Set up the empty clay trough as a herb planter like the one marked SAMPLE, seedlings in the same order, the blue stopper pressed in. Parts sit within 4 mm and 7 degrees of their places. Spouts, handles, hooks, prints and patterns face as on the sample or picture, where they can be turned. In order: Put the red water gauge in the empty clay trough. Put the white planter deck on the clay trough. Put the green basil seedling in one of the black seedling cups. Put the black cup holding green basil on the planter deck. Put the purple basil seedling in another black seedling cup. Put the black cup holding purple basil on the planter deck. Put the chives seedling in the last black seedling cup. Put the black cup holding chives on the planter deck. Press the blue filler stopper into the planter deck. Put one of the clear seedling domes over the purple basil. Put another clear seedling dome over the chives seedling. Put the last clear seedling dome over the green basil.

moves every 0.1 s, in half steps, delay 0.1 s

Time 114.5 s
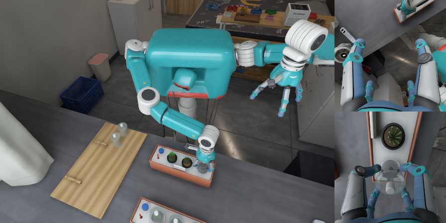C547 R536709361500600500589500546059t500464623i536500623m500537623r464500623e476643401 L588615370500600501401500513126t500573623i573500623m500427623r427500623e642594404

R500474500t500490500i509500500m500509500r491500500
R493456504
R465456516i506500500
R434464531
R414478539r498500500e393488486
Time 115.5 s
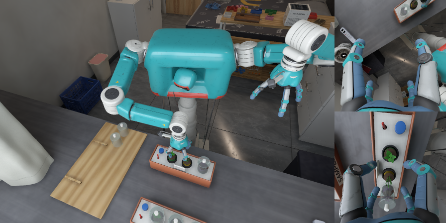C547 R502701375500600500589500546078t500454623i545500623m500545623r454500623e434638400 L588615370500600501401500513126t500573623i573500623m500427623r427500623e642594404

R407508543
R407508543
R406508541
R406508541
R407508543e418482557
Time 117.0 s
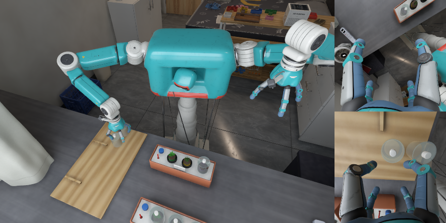C547 R425709409500600500589500546078t500454623i545500623m500545623r454500623e379624455 L588615370500600501401500513126t500573623i573500623m500427623r427500623e642594404

R450506521
R474508511
R493508504
R501504502
R501502502
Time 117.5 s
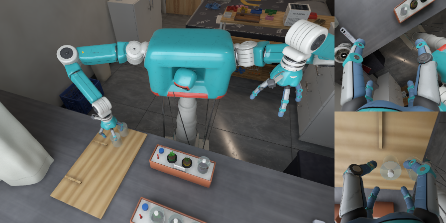C547 R418712411500600500589500546078t500454623i545500623m500545623r454500623e378622460 L588615370500600501401500513126t500573623i573500623m500427623r427500623e642594404

hold
hold
hold
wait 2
R503518501t500505500i495500500m500495500r505500500
R504540502
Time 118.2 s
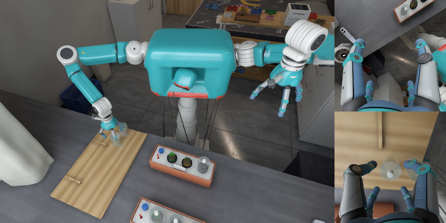C547 R419714412500600500589500546077t500455623i545500623m500545623r455500623e378624459 L588615370500600501401500513126t500573623i573500623m500427623r427500623e642594404

R501550502t500505500i495500500m500495500r505500500
R501546502t500505500i495500500m500495500r505500500
R501526502t500505500i495500500m500495500r505500500
Rt500505500i495500500m500495500r505500500
Rt500505500i495500500m500495500r505500500
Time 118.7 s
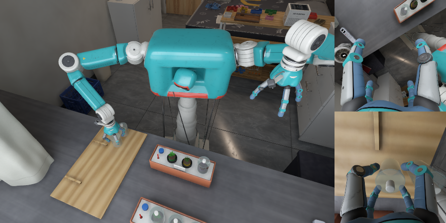C547 R419723412500600500589500546061t500463623i538500623m500538623r462500623e379629457 L588615370500600501401500513126t500573623i573500623m500427623r427500623e642594404

Rt500505500i495500500m500495500r505500500
Rt500506500i495500500m500495500r505500500
R500494500t500501500i501500500m500499500r505500500
R510480496t500504499i495500499m500494499r504500499
R524462490t500506498i492500498m500491498r507500498e503486486
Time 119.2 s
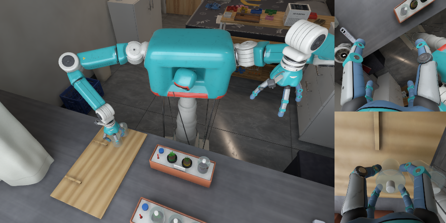C547 R420722411500600500589500546056t500466624i536500623m500535624r466500623e379629457 L588615370500600501401500513126t500573623i573500623m500427623r427500623e642594404

R552454478t500506498m500492498r506500498e508492467
R576452468e518508445
R589456462e524516432
R593458460e535518420
R594460459e541512417
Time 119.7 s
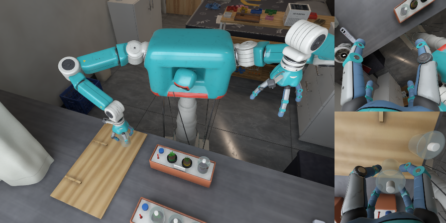C547 R439710403500600500589500546055t500466623i535500623m500535623r466500623e384630442 L588615370500600501401500513126t500573623i573500623m500427623r427500623e642594404

R596460458
R594462459
R595462460
R594460459
R594460459
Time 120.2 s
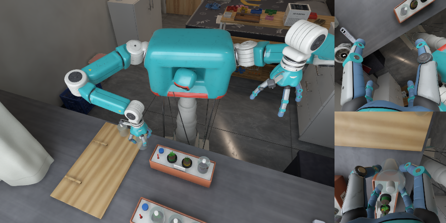C547 R465700391500600500589500546055t500466623i535500623m500535623r466500623e400632419 L588615370500600501401500513126t500573623i573500623m500427623r427500623e642594404

R594460459
R595460460
R594460462
R593462460
R594464459
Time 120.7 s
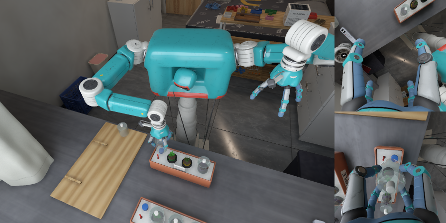C547 R491690380500600500589500546055t500466623i535500623m500535623r466500623e423631403 L588615370500600501401500513126t500573623i573500623m500427623r427500623e642594404

R596468458e596482465
R595480460
R590494464
R563514473
R536528485
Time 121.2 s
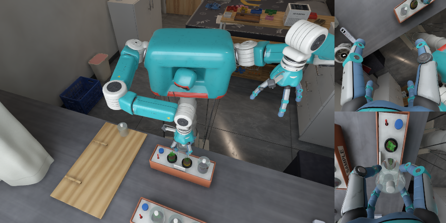C547 R515687369500600501589500546055t500467623i535500623m500535623r466500623e448630397 L588615370500600501401500513126t500573623i573500623m500427623r427500623e642594404

R513524494
R503512501
R501506502
hold
hold
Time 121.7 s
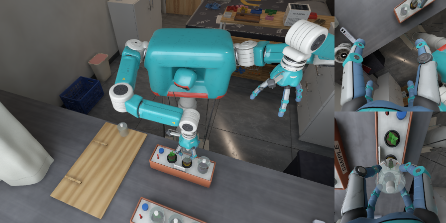C547 R517691368500600500589500546055t500467623i535500623m500535623r466500623e450632397 L588615370500600501401500513126t500573623i573500623m500427623r427500623e642594404

hold
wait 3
R499502503
R499510503499500498500
R501520502
R501530502
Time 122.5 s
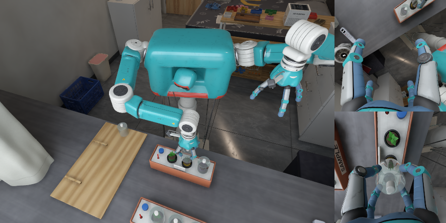C547 R517694368501600500589499546055t500467623i535500623m500535623r466500623e450634397 L588615370500600501401500513126t500573623i573500623m500427623r427500623e642594404

R501538502
R499540503
R499534503
R501526502
R501518502
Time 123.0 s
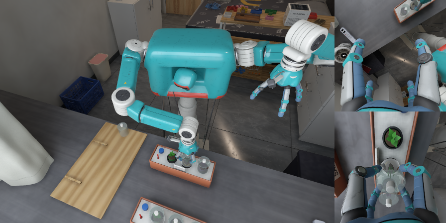C547 R517704368501600500589499546055t500467623i535500623m500535623r466500623e451640397 L588615370500600501401500513126t500573623i573500623m500427623r427500623e642594404

R501514502t500505499m501492498
R498514501
R498512501
R501506502
R501500502
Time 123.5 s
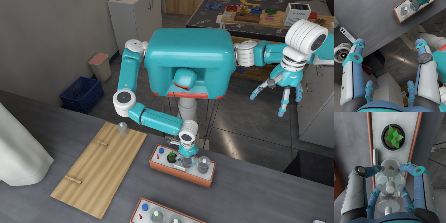C547 R517708368501600500589499546055t500466623i534500623m500534623r466500623e451642398 L588615370500600501401500513126t500573623i573500623m500427623r427500623e642594404

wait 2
R501500502t500502499i497500499m501496499r503500499
Rt500499500i499500500m500499500r501500500
R501500502t500498500i502500500m500502500r498500500
Rt500497500i503500500m500503500r497500500
Rt500496500i504500500m500504500r496500500
R501492502t500492500i508500500m500508500r492500500
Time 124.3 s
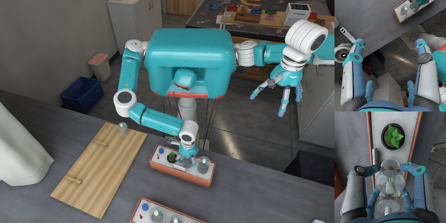C547 R517709368501600500589499546061t500463623i537500623m500537623r463500623e452642398 L588615370500600501401500513126t500573623i573500623m500427623r427500623e642594404

R501472502t500491500i508500500m500509500r491500500e500482496
R494452506i507500500m500507500e485468495
R469444522
R442448540
R423468554
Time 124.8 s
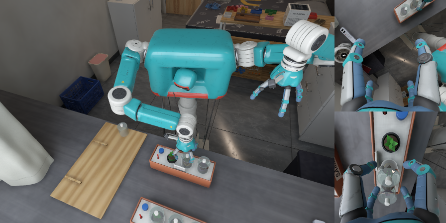C547 R511698373501600499589499546078t500454623i545500623m500545623r455500623e443635398 L588615370500600501401500513126t500573623i573500623m500427623r427500623e642595404

R414488562
R412502563
R409510562
R409514562
R410514564
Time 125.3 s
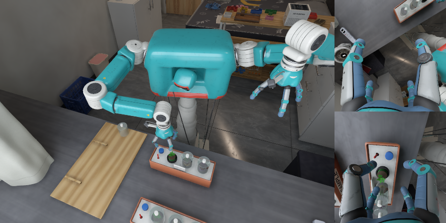C547 R486699389501600499589500546078t500454623i545500623m500545623r455500623e416635407 L588615370500600501401500513126t500573623i573500623m500427623r427500623e642595404

R412514563
R412514563e418486564
R411514561e422482571
R411514561e427486580
R412514563
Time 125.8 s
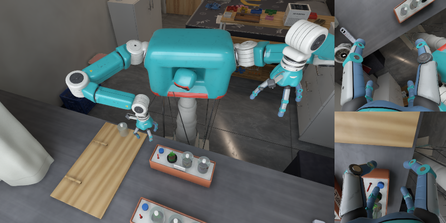C547 R462703406501600499589500546078t500454623i545500623m500545623r455500623e394632426 L588615370500600501401500513126t500573623i573500623m500427623r427500623e642594404

R410514564
R409514562
R411514561501500502500
R414514559
R419514556
